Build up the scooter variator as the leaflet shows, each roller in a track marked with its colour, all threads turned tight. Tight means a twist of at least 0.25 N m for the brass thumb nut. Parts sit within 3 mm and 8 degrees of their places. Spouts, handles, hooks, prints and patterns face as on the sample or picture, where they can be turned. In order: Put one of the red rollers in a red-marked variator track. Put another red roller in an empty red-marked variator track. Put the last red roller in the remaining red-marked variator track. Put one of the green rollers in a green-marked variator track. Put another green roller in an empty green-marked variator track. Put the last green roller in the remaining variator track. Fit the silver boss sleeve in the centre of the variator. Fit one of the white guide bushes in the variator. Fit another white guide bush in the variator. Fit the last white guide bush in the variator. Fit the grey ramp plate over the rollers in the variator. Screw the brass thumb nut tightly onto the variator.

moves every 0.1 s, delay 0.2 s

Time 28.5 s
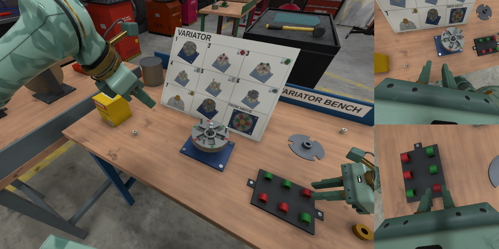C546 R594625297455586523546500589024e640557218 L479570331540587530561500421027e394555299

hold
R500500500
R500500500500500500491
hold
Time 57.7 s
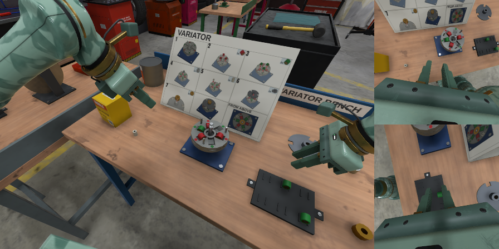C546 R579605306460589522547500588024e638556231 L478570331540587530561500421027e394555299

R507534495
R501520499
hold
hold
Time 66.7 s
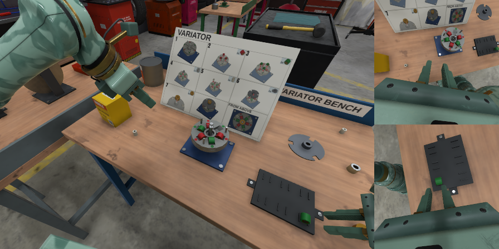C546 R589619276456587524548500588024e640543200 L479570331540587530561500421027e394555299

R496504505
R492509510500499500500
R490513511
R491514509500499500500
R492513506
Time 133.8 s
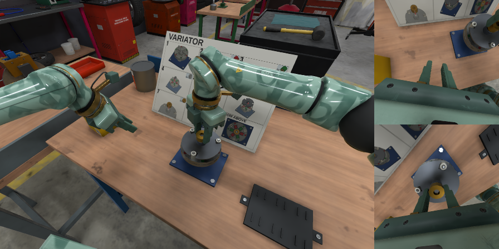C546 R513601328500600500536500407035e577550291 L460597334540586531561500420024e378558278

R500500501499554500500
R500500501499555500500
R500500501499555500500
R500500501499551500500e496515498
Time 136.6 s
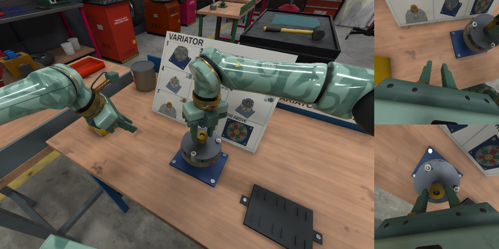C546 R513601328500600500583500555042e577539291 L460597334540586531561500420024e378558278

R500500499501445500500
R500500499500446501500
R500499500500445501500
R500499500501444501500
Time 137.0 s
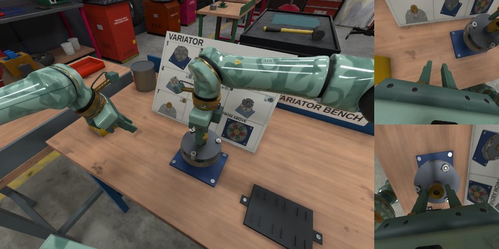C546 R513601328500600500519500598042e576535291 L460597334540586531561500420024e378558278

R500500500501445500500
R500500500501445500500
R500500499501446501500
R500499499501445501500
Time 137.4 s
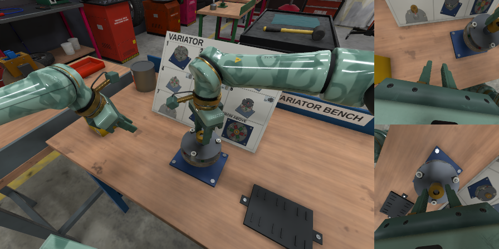C546 R513601328500600500443500582042e575532291 L460597334540586531561500420024e378558278

R501499499501445500500
R500499500501445500500
R500500500500449500500
R500500500500467500500
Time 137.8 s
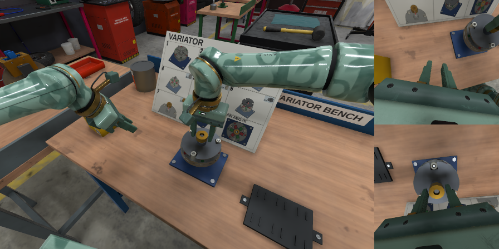C546 R513601328500600501401500517042e575530291 L460597334540586531561500420024e378558278

hold
R500499499500498500500
hold
hold
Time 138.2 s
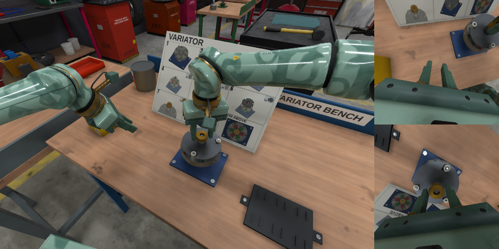C546 R513601328500600500403500478042e574529291 L460597334540586531561500420024e378558278

R500499500500522500486e501505501
R500500500500544500500
R501500500499555500500
R500500500499555500500
R500500500499555499500
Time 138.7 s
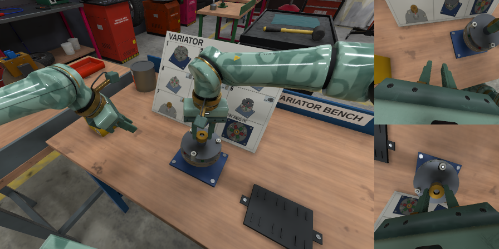C546 R513601328500600500402500517035e575531291 L460597334540586531561500420024e378558278

R500500500499555499492
R500500500499556499500e501509501
R500500500499555499500
R500500500499555500500
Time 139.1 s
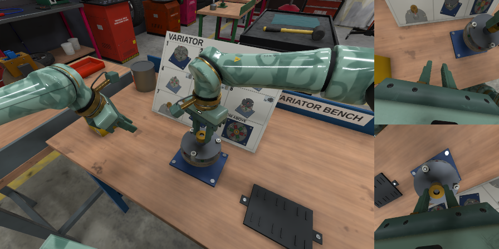C546 R513601328500600500443500582035e576533291 L460597334540586531561500420024e378558278

R499500500499555500500
R499500500499555500500
R499500500498555500500
R499500500498555500500
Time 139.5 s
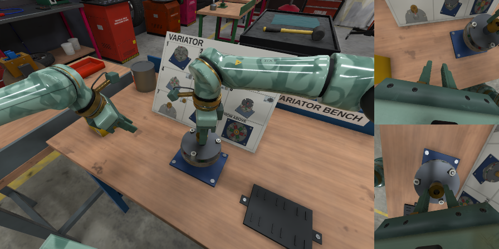C546 R513601328500600501519499598035e576536291 L460597334540586531561500420024e378559278

R500500500499555500500
R500500500499555500500e501512501
R500500501499555500500
R500500501499555500500
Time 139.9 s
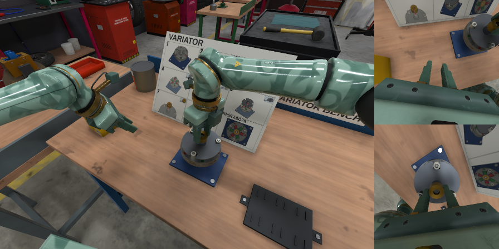C546 R513601328500600501583499555035e577540292 L460597334540586531561500420024e378559278

R500500501499555500500
R500500501500555500500
R500500501500555500500
R500500501499555500500e499515500
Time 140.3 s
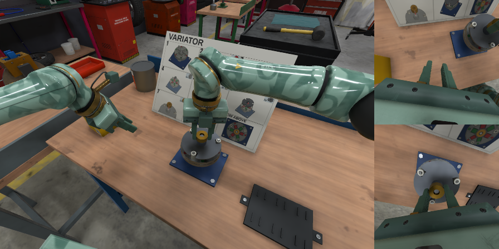C546 R513601328500600500598500479035e577543292 L460597334540586531561500420024e378558278

R500500501499555499500
R500500501499555499500
R501500500499555499500
R501500500499554499500
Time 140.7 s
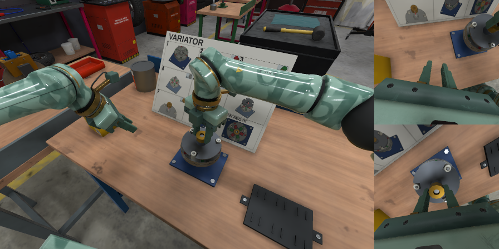C546 R513601328500600500553500415035e577549291 L460597334540586531561500420024e378558278

R501500500499555499500
R501500500499555500500
R501500500499555500500
R501500500499555500500
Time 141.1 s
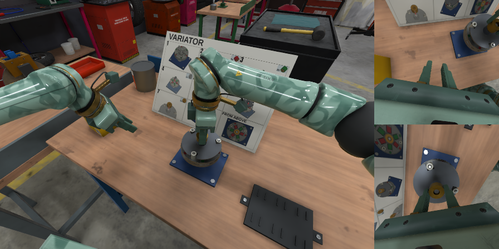C546 R513601328500600501478501403035e576553291 L460597334540586531561500420024e378558278

R501500500499552500500e495514499
R501500500499533500500
R500500500499513500500
hold
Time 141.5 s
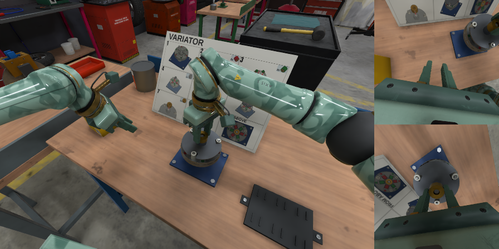C546 R513601328500600501417501444035e575558290 L460597334540586531561500420024e378558278

hold
R501500500499477501510
R501500500500455501507
R500500499500445501500
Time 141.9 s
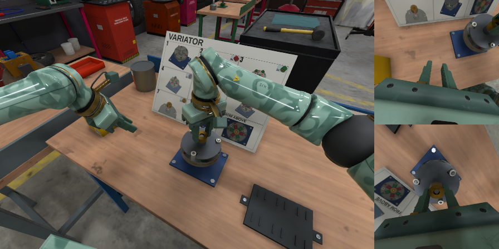C546 R513601328500600501416501446035e575557291 L460597334540586531561500420024e378558278

R499500499500445501500
R500499499500446500500
R500499499501445500500
R500499499501445501500
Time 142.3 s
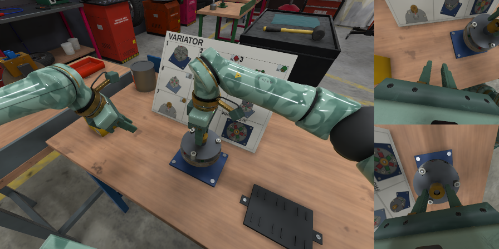C546 R513601328500600500478500403042e576552291 L460597334540586531561500420024e378558278

R500499500500445501500
R500499500500445501500
R500500499501445501500e500492501
R501500499501446500500
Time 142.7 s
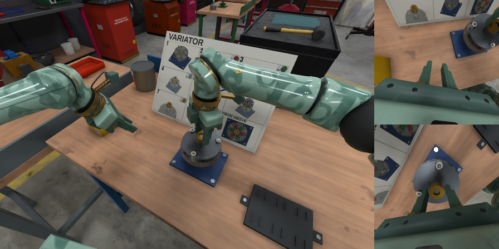C546 R513601328500600500555500416042e577546291 L460597334540586531561500420024e378558278

R500500499501445500500
R500499500501446501500
R500499500500445501500
R500499500500445501500
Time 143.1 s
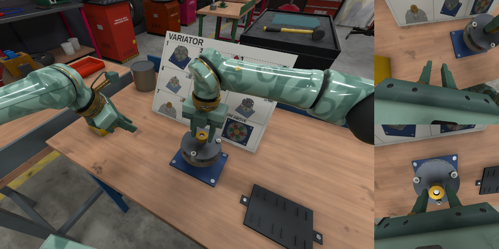C546 R513601328500600500598500480042e577542291 L460597334540586531561500420024e378558278

R500500499501445501500
R500499499501445501500
R500499500501445500500
R500499500501445500500
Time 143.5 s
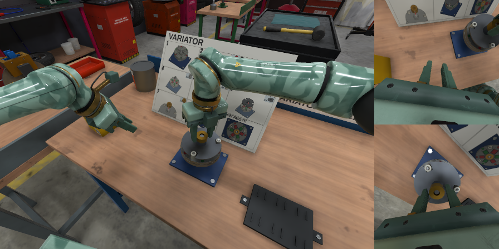C546 R513601328500600500583500556042e577538291 L460597334540586531561500420024e378558278

R500500500501445501500
R500500499501446501500
R501500499501446501500
R500499499500445500500e498498500
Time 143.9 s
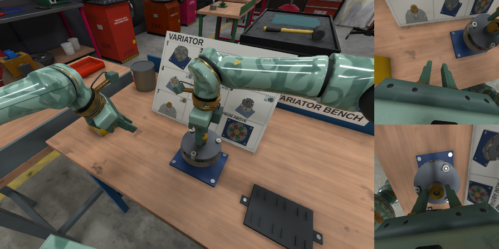C546 R513601328500600500518500598042e576535291 L460597334540586531561500420024e378558278

R500499500500445500500
R500500500501445500500
R500500500501445501500
R500499499501445501500
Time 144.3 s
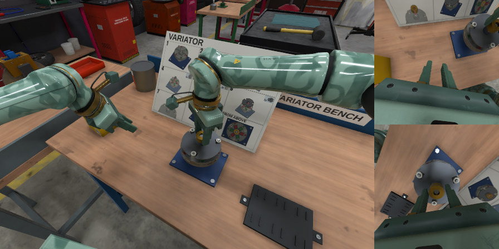C546 R513601328500600500443500582042e575533291 L460597334540586531561500420024e378558278

R500499500501445501500
R500500500501445500500
R500500500501449500500
R500499499500468500500
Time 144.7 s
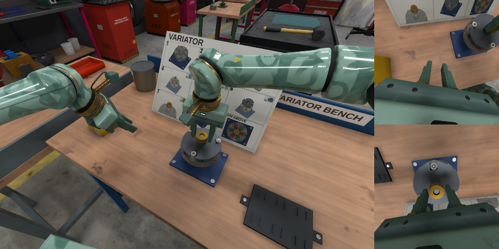C546 R513601328500600500401499517042e575531291 L460597334540586531561500420024e378558278

R501499499500487500500
hold
hold
R500500500499523500486
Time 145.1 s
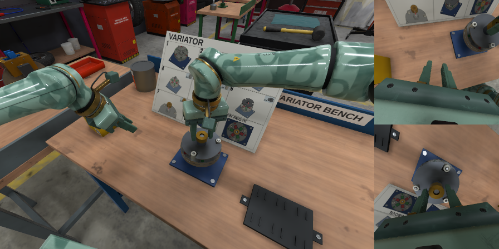C546 R513601328500600500403500477042e575530291 L460597334540586531561500420024e378558278

R500500500499545500500
R500500500499555499500
R500500499499555499500
R500500499499555499491
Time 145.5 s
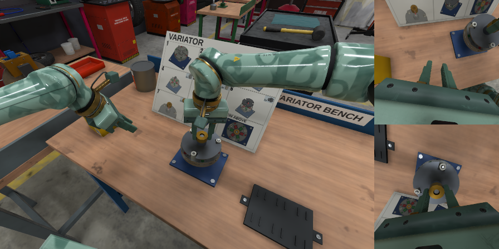C546 R513601328500600500402500518035e575531291 L460597334540586531561500420024e378558278

R500500499499555499500e501507501
R500500499499555499500
R499500500499555499500
R499500500499555499500
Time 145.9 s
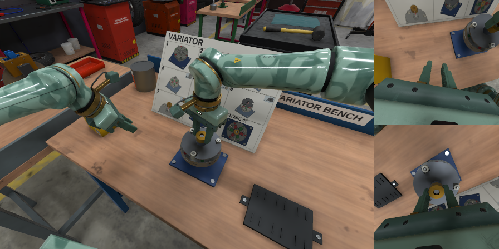C546 R513602328500600500444500583035e576533291 L460597334540586531561500420024e378558278

R499500500499555500500
R499500500499555500500e501510501
R499500500498555500500
R499500500498556500500
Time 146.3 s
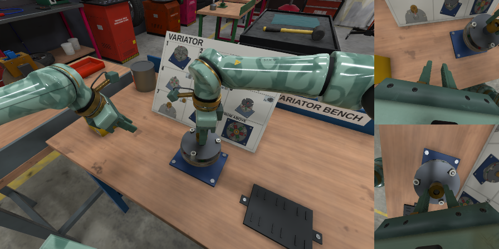C546 R513602328500600501519499598035e576536291 L460597334540586531561500420024e378558278

R499500500498555500500
R499500500499555500500
R499500501499555500500
R499500501499554500500e501513500
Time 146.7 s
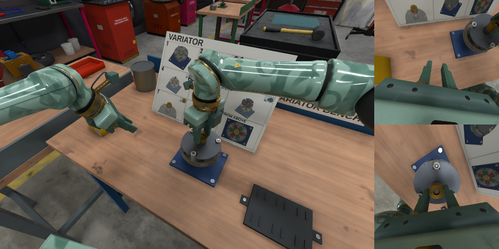C546 R513602328501600501584499555035e576539292 L460597334540586531561500420024e378559278

R500500501499555500500
R500500501499556500500
R500500501499555500500
R500500501500555500500
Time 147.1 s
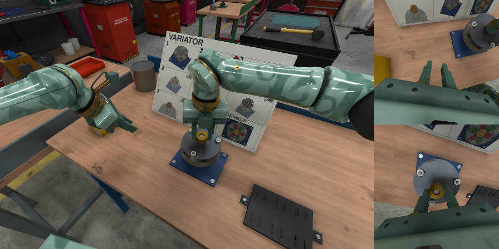C546 R513602328500600500598500479035e577544292 L460597334540586531561500420024e378558278

R500500501500555500500
R500500500499555500500
R500500500499555500500
R500500500499555499500e498514499
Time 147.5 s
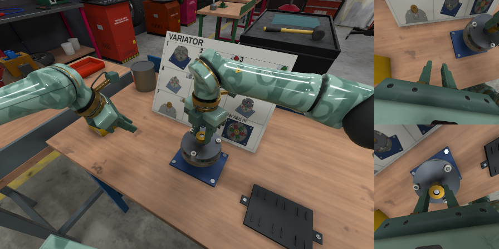C546 R513602328500600501554501416035e577548291 L460597334540586531561500420024e378558278

R501500500499555499500
R501500500498555500500
R501500500498555500500
R500500500499554500500
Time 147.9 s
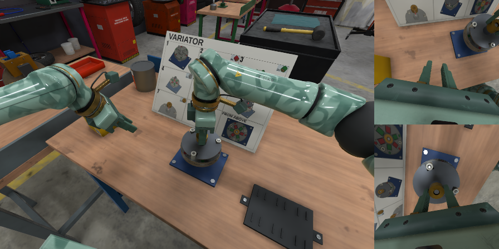C546 R513602328500600501477501403035e577553291 L460597334540586531561500420024e378558278

R500500500499551500500
R500500499499533500500
R500500499499513500500
hold
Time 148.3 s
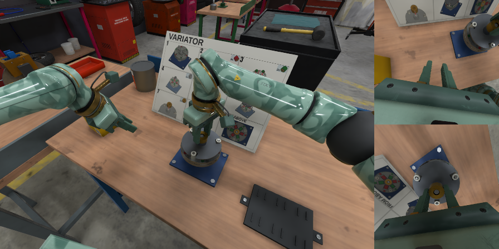C546 R513602328500600501417501444035e575557291 L460597334540586531561500420024e378558278

hold
R500500499499477501510
R500500499499455501507
R500500499500444501500e503490501
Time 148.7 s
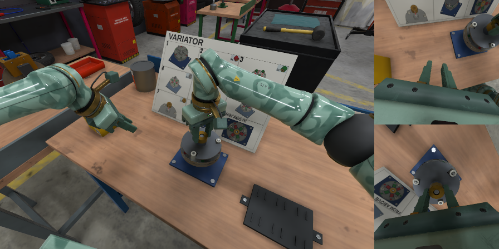C546 R513602328500600501416501446035e575557291 L460597334540586531561500420024e378558278

R501499500500444500500
R501499500500444500500
R500499500500444501500
R500499499500445501500
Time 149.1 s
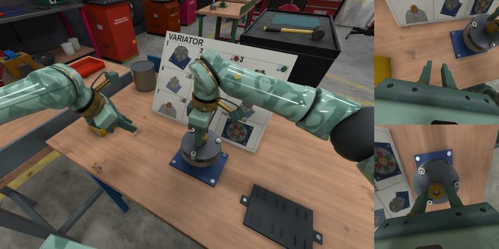C546 R513602328500600500479500402042e576552291 L460597334540586531561500420024e378558278

R500499499501444501500
R500499500501445501500
R500500500501444501500
R500499500501444500500
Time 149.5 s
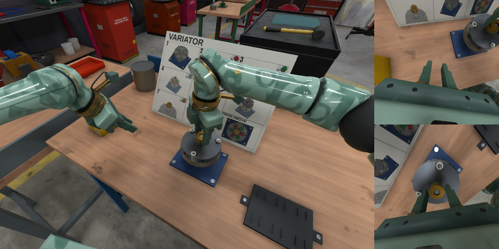C546 R513602328500600500556500417042e577546291 L460597334540586531561500420024e378558278

R501500499501445500500
R500499499501445501500
R500499500501444501500e500494500
R500499500501444500500
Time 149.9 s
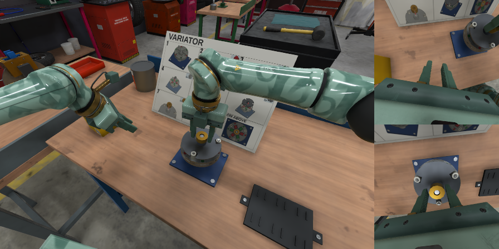C546 R513602328500600500599500483042e577542291 L460597334540586531561500420024e378558278

R500500499500445500500
R500500499500445501500
R500499500501444501500
R501499500501444501500
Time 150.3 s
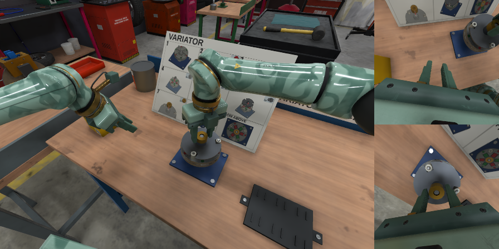C546 R513602328500600500581500559042e576538291 L460597334540586531561500420024e378558278

R500499500501445500500
R500500499501445500500
R500500500501444501500
R500500499500444501500
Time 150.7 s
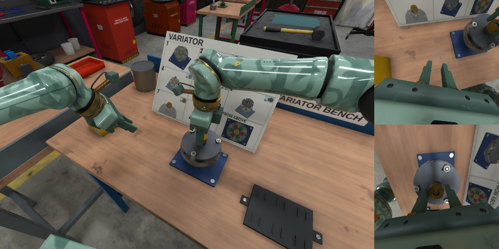C546 R513602328500600500513500599042e576535291 L460597334540586531561500420024e378558278

R500499500500444501500
R500499500501445500500
R500499500501448500500
R500500499500466500500
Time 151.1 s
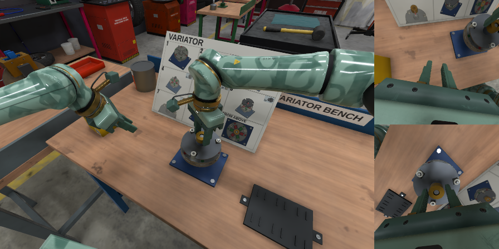C546 R513602328500600500438500578042e575532291 L460597334540586531561500420024e378558278

hold
R500500499500498500500
hold
R500499500500504500487
